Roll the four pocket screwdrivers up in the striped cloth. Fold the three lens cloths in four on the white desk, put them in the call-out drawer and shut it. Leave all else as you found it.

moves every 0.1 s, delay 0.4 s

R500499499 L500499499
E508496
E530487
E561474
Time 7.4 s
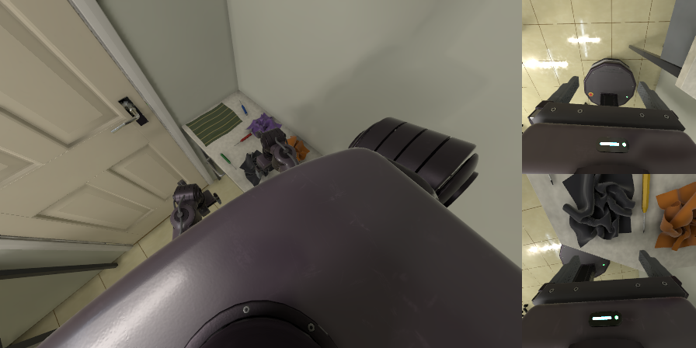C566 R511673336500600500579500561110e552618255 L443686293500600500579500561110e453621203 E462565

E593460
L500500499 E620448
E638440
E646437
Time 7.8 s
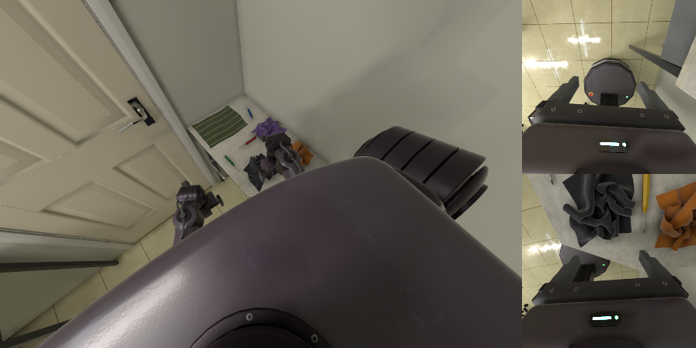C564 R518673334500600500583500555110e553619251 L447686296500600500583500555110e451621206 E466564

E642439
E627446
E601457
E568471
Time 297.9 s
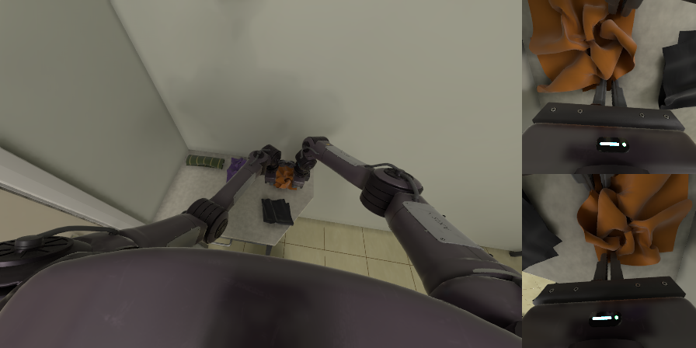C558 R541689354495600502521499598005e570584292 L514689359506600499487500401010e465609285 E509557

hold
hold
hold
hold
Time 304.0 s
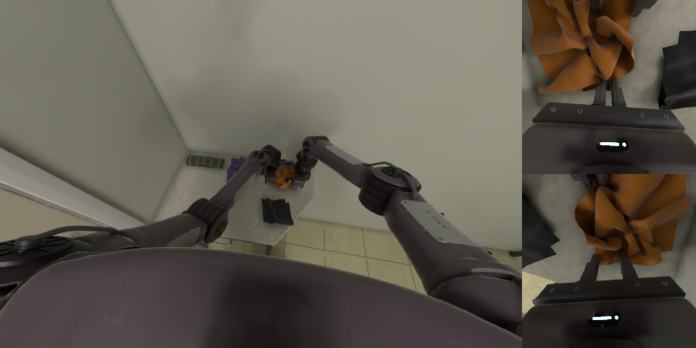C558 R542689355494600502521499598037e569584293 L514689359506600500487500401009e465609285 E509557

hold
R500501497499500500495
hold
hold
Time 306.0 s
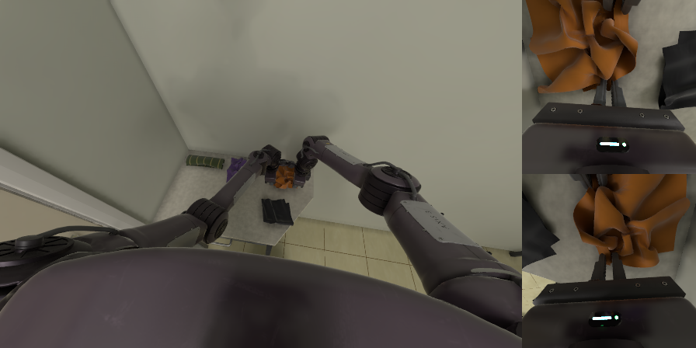C558 R542689355494600502521500598011e569584293 L514689359506600500487500401009e465609285 E509557

hold
R500501497500500500490
hold
hold
hold
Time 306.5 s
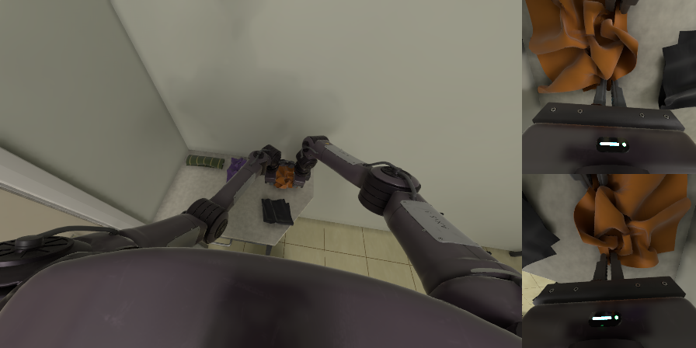C558 R542689355495600502521499598006e569584293 L514689359506600500487500401009e465609285 E509557

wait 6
R502490496 L497491498
R504479495 L495480497
R505473495 L494474498
R505474495 L494475497
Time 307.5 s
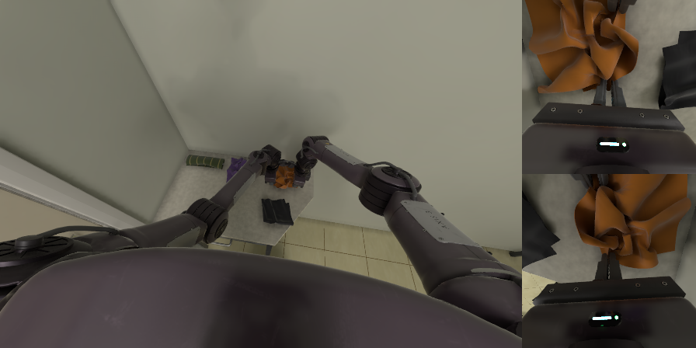C558 R542689355495600502521499598002e569584293 L514689359506600500487500401009e465609285 E509557

R503484496 L496484498
R500494498
hold
hold
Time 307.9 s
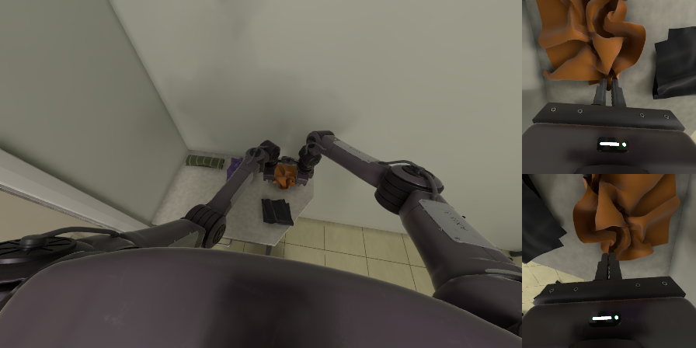C558 R544680353495600502521499598002e577581291 L512681358506600499487500401009e464611281 E509557

hold
hold
L500498497
L501498497
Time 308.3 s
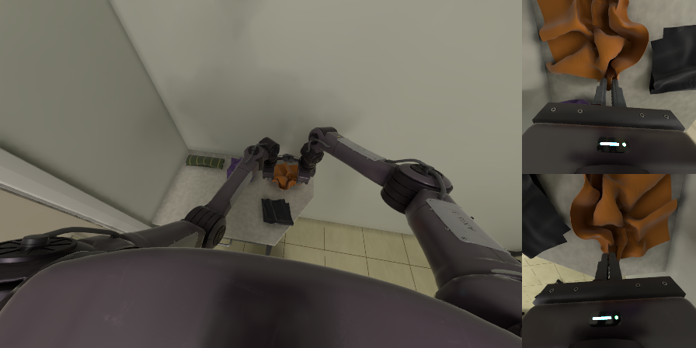C558 R545678353495600501521500598002e580580291 L511678358506600499487500401009e464611281 E509557

hold
hold
hold
hold
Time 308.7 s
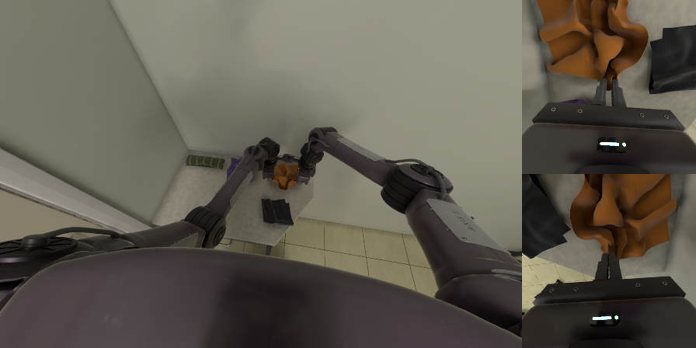C558 R544678353495600502521499598002e580580291 L511678358506600499487500401009e464612281 E509557

Le499496507
Le497494511
Le496493514
Le496492516
Le496490517
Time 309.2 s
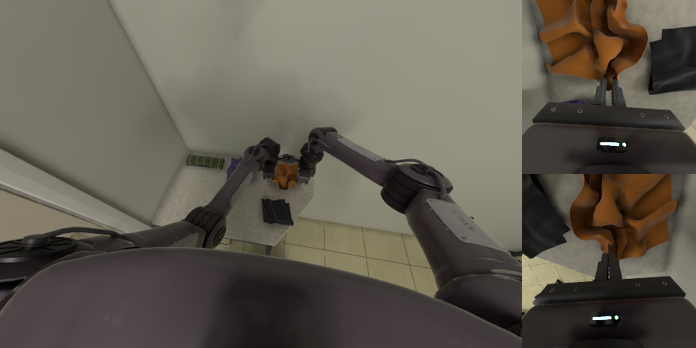C558 R544678353495600502521500598002e580580291 L512678358506600499487500401009e464612280 E509557

Le496489517
Le496488518
Le495486520
Le496485520
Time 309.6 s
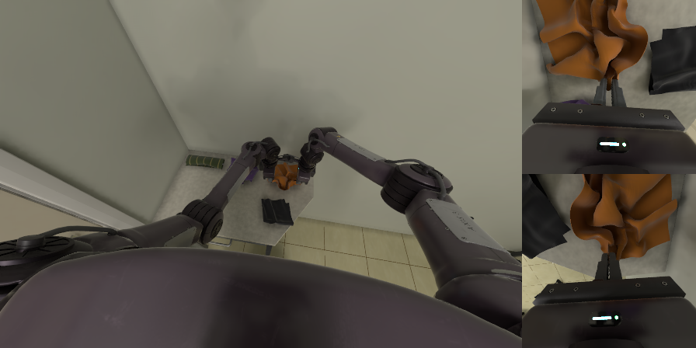C558 R544678353495600502521500598002e580580291 L512678358506600499487500401009e462610284 E509557

Le496484519
Le497483519
Le498483518
Le499483517
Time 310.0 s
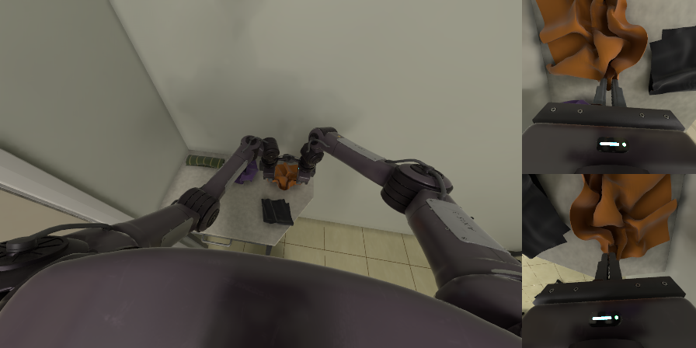C558 R544678353495600502521500598002e580580291 L512678358506600500487500401009e459606291 E509557

Le500482516
Le501482515
L500498499500500499500e502483514
Le502483513
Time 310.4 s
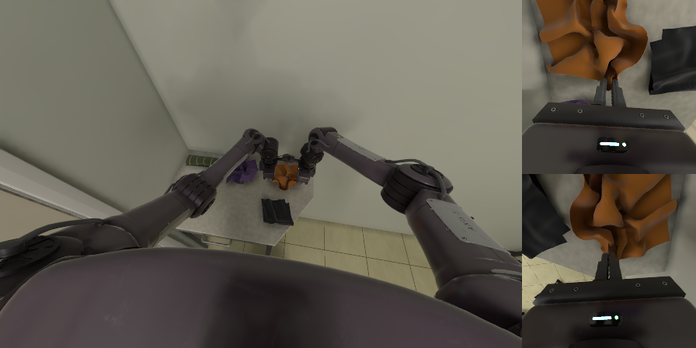C558 R544678353495600502521500598002e580580291 L512678358506600499487500401009e457600298 E509557

Le504483511
Le505484510
Le505484510
Le506485509
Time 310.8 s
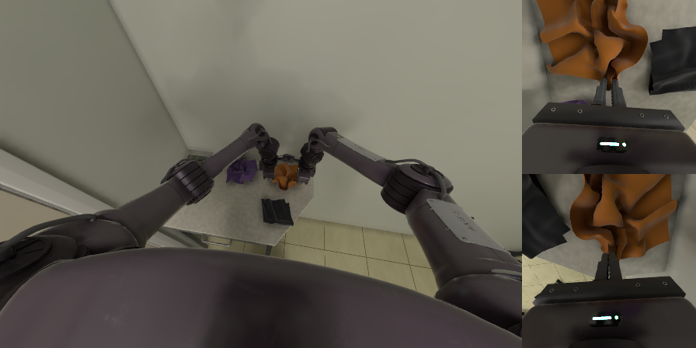C558 R544678353495600502521500598002e580580291 L512678358507600499487500401009e456593304 E509557

Le507485508
Le507485507
Le507485506
R500498498 L498498498e506487506
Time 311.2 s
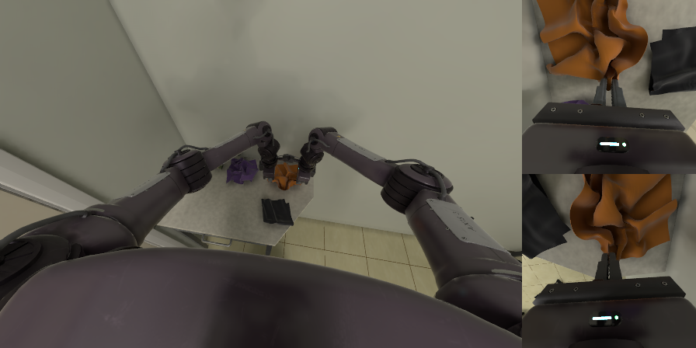C558 R544678353495600502521500598002e580580291 L512678358507600499487500401009e456587308 E509557

R500489497500499500500 L494488498e496487508
R501476497 L488476498500501501500
R501469496500498500500 L485470498500502501500
R500469495499497500500 L484469498
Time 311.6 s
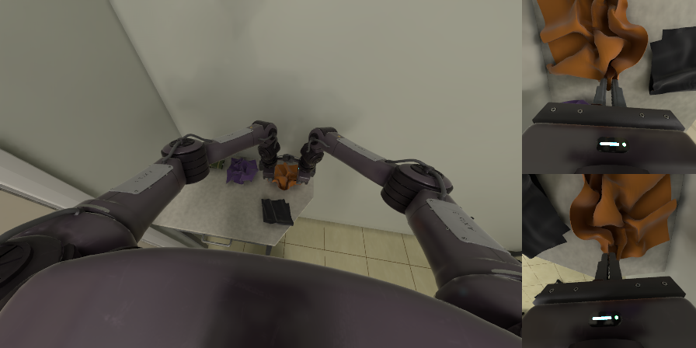C558 R544678353495600502521500598002e580580291 L512678358507600499487500401009e456581311 E509557

R501469496499498500500e506486503 L484469499500502501500
R501469496500498500500e508479504 L485469500
R496467496502498500500e509474505 L484466499502501501500e480479505
R490464494504499499500e508472505 L481463496504500500500e473470506
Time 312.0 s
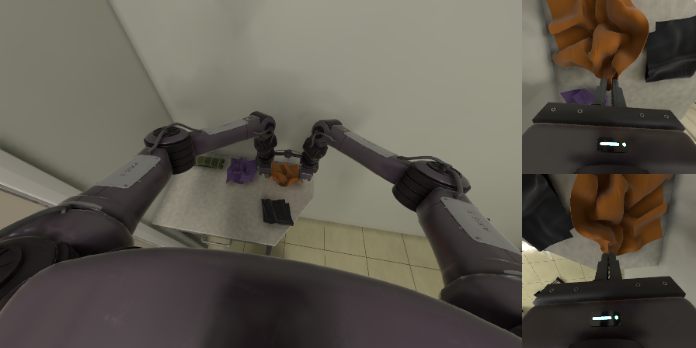C558 R545668352495600502519499598002e585577291 L507668358506600500486500401009e449576315 E509557

R486462493505500498500e506470505 L478462495505500500500e470463503
R485461493506500498500e503468505 L477462494506500500500e472461501
R484462493506500498500e500467505 L478462494506500500500e474464497
R486464494505500498500e497467504 L480464495505500500500e476468495
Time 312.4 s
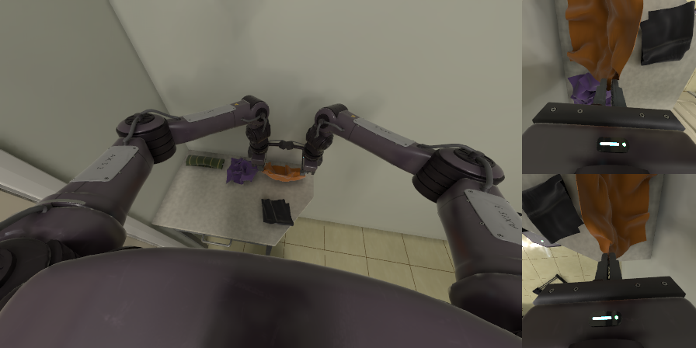C558 R544654351495600503516497599002e590568291 L500654358505600502484503401009e438568317 E509557

R491475496503500499500e496478503 L487476497503500500500e485480496
Re497492502 L495491498
hold
hold
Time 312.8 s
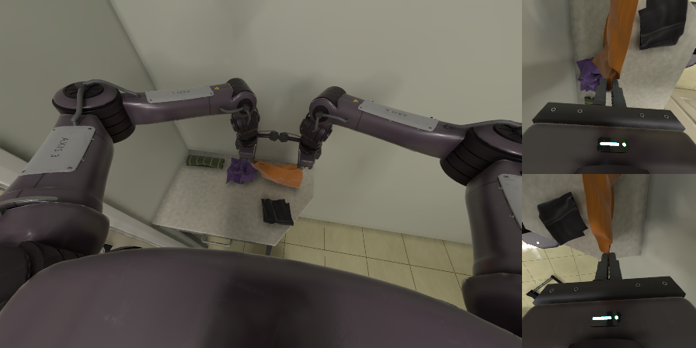C558 R538637349498599513516488598002e593554293 L491637356506599511484512402009e424552317 E509557

R500499499 L501499499
hold
L499499498501500500500
R499499498
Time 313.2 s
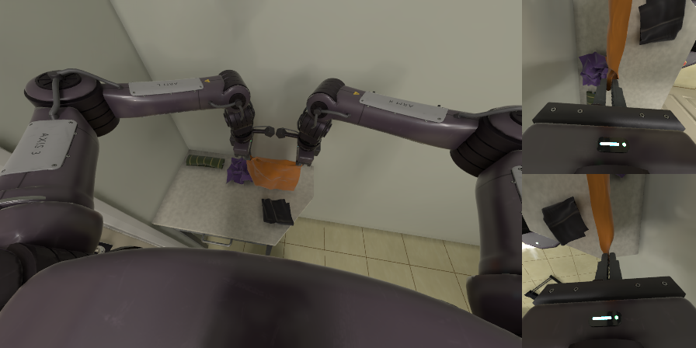C558 R536633348499599514516486598002e593548293 L488633356505599513484513402009e420547316 E509557

hold
R500499499
hold
hold
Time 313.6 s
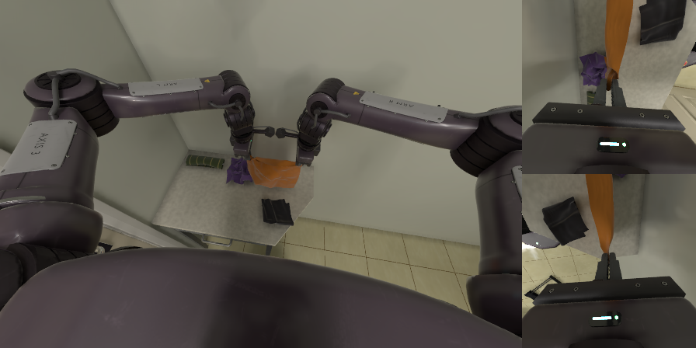C558 R536633348499599514516486598002e593548293 L488633356505599513484514402009e420547316 E509557

hold
hold
hold
hold
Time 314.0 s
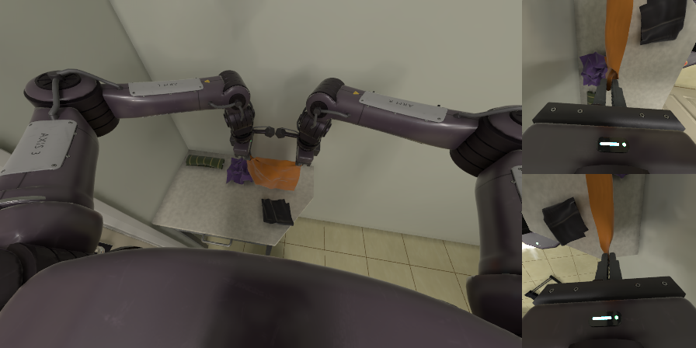C558 R536633348499599514516486598002e593548293 L488633356505599513484514402009e420547316 E509557

hold
hold
hold
hold
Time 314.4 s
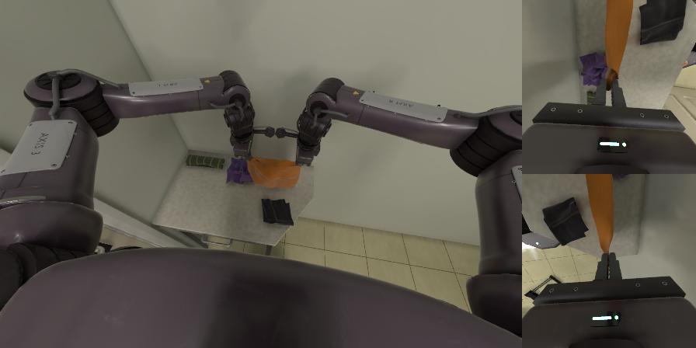C558 R536632348499599514516486598002e593548293 L488633356505599513484514402009e420547316 E509557

hold
hold
hold
hold
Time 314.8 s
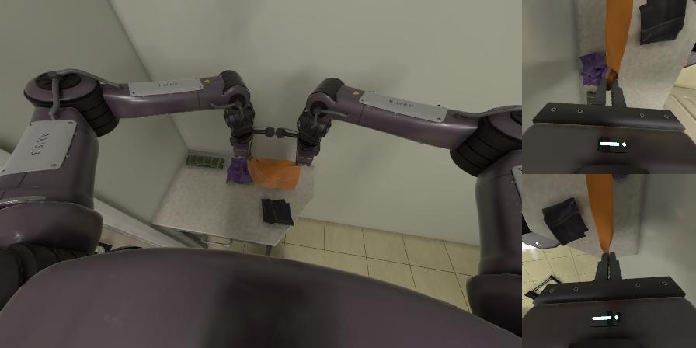C558 R536632348499599514516486598002e593548293 L488633356505599513484514402009e420547316 E509557

hold
R500500498e498500501 Le503499502
Re497498502
Re497495501 L501500499e505494502
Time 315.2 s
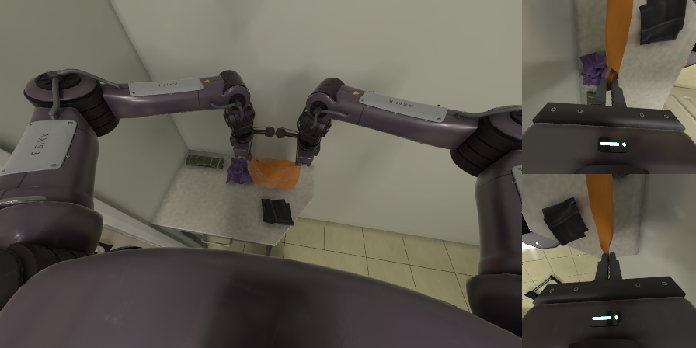C558 R536632348499599514516486598002e593548293 L488633356505599513484514402009e420547316 E509557

Re497494501 Le505492502
R501500499e497492501 Le505491502
Re496493501 Le504492501
Re496492502 Le504492500
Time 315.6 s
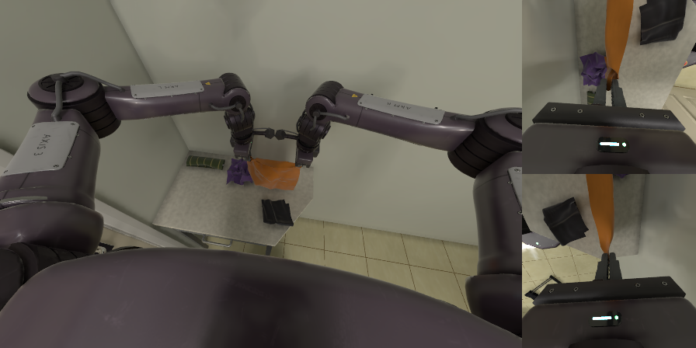C558 R536635348499599514516486598002e592549293 L488635356505599513484514402009e420548316 E509557

R500499499e495491502 Le505491501
Re496492501 Le505491501
Re496492501 L500499498e505492501
R500499499e496494501 L500499498e504494501
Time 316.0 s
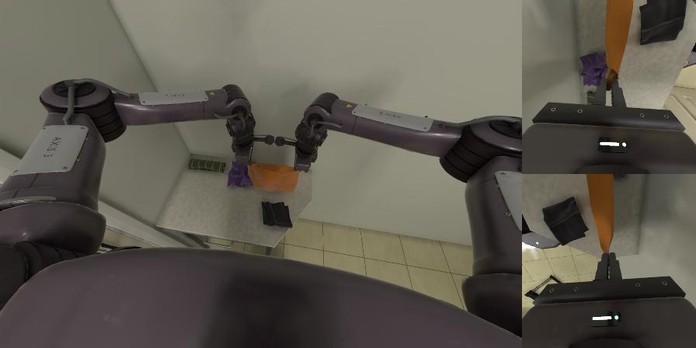C558 R536643348499599514516486598002e592553294 L488643356505599513484514402009e421552316 E509557

Re497496501 Le504496501
L500498499
hold
R500498498
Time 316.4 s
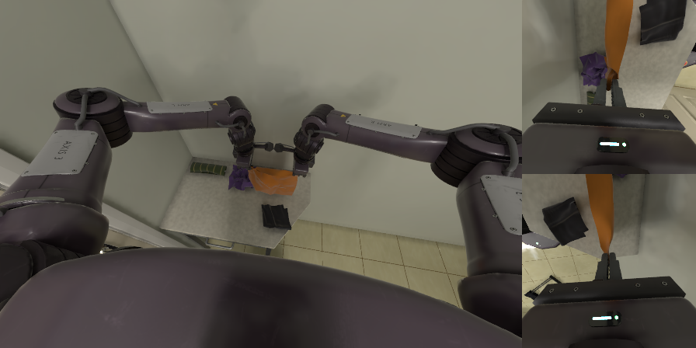C558 R536650348499599514516486598002e591557294 L488650356505599513484514402009e422555316 E509557

hold
L500499498
hold
R501499500504500500500 L500499500503500500500
R503499502510500499500 L500499502509500501500
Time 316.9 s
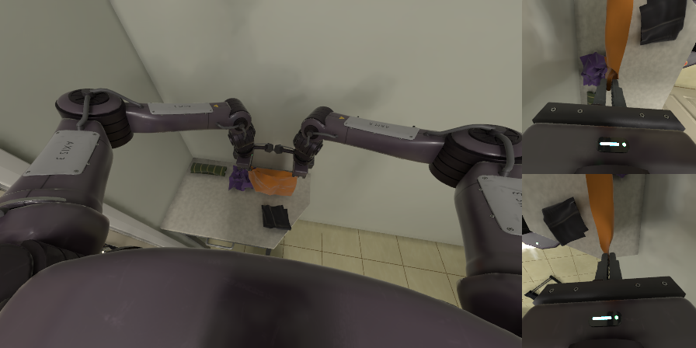C558 R536651348499599514516486598002e590556294 L488651356505599513484514402009e423555316 E509557

R505500502513500498500 L501500503514499502500
R505499502514500498500 L502499503516498502500
R505499503515500498500 L501499503515498502500
R505499503515500498500 L501498503515499502500
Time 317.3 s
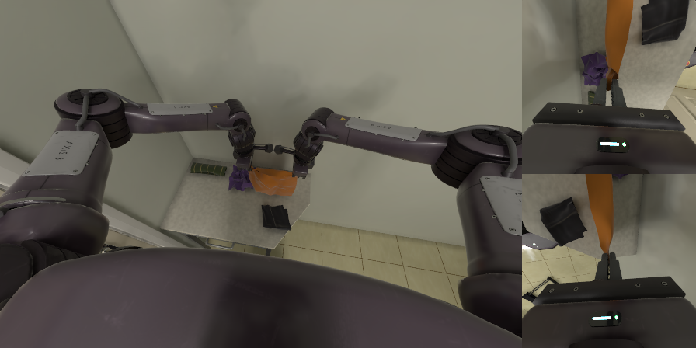C558 R536651348499598518516482597002e591556293 L488651356505598517484517403009e422555316 E509557

R503499502511500498500 L501499502512499502500
L500499501
hold
R500500499
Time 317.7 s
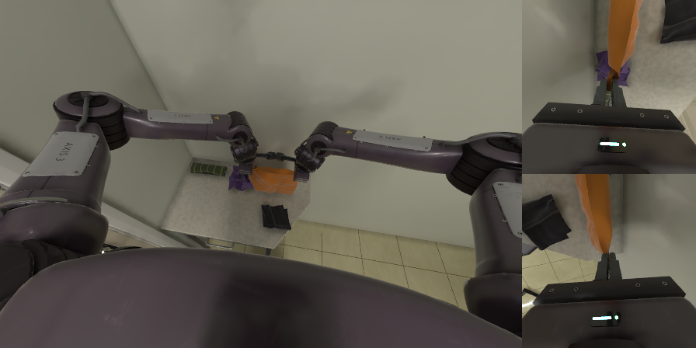C558 R538651350502592539515461591002e597557290 L489651359502592539486539409009e421556316 E509557

hold
hold
hold
R501499499
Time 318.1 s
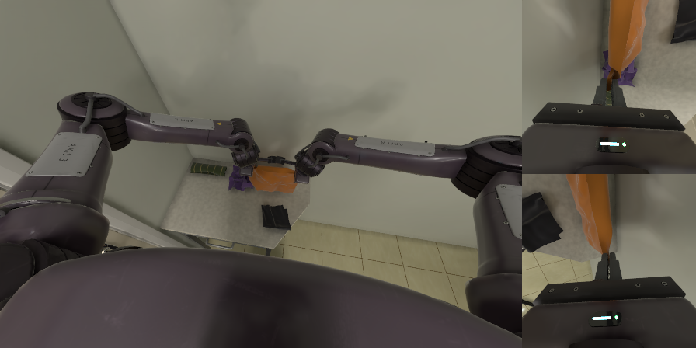C558 R539651351504589545514455588002e598558289 L489651359500589546486545412009e422556316 E509557

hold
hold
hold
hold
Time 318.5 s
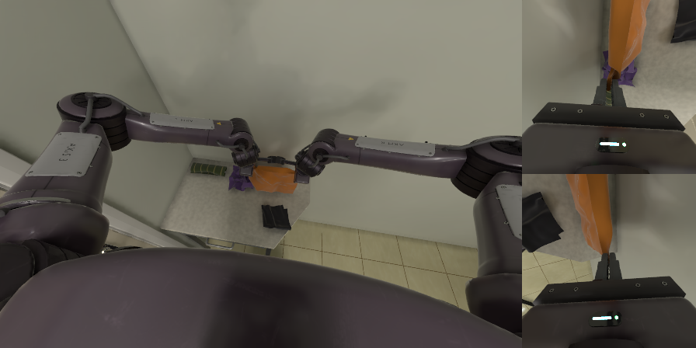C558 R539651351504589545514455588002e598558289 L489651359500589546486545412009e422556316 E509557

hold
hold
Le498508498
Le493521494
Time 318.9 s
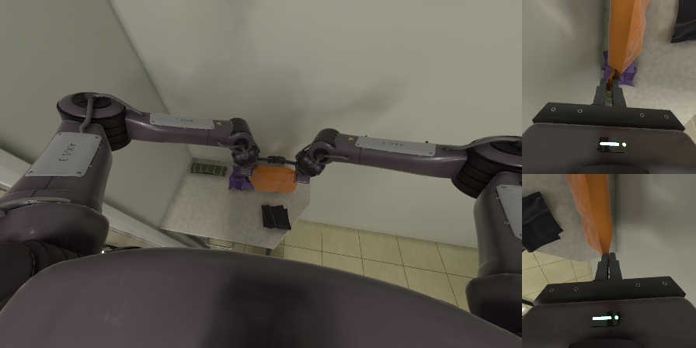C558 R539651351504589545514455588002e599558289 L489651359500589546486545412009e422556316 E509557

L500500498e491532490
Le491535488
Le494534487
Le496533486
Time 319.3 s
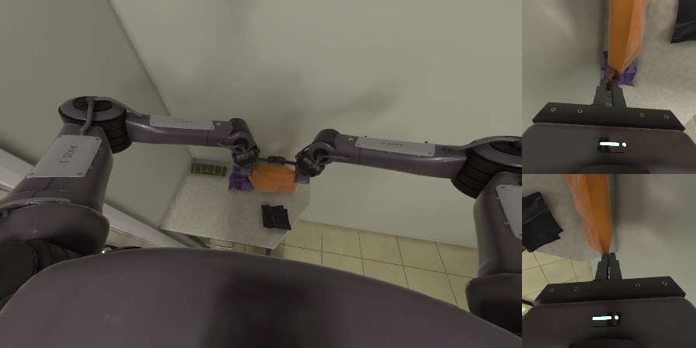C558 R539651351504589545514455588002e598558289 L489651359500589546486545412009e421558316 E509557

L500499499e498532485
Le501532484
Le503532483
Le505530483
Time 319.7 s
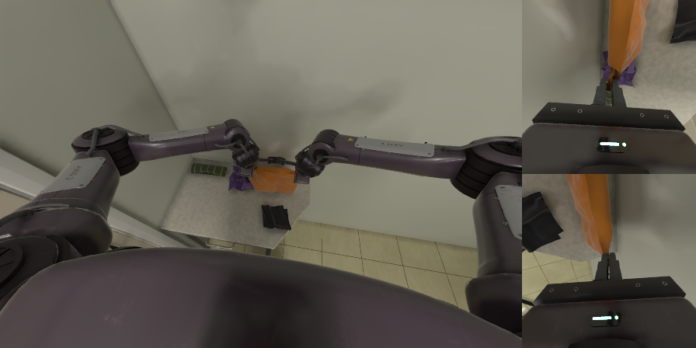C558 R539652351504589545514455588002e599558289 L489652359500589545486545412009e417572310 E509557

Le507529482
Le509528481
L501499499501500500500e511528479
Le512526478
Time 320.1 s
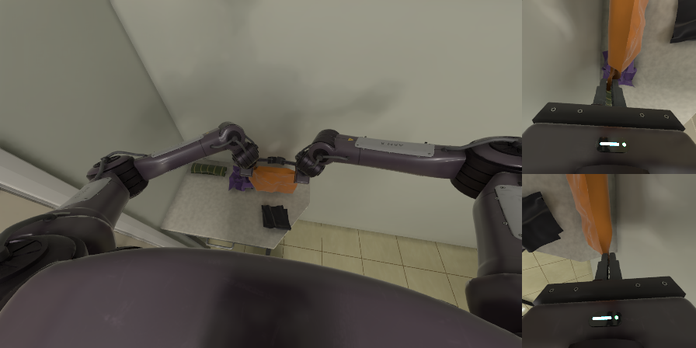C558 R539652351504589545514455588002e599558289 L489652359500589545486545412009e417587303 E509557

Le513524478
L500498499e513522478
Le513519479
Le511516480
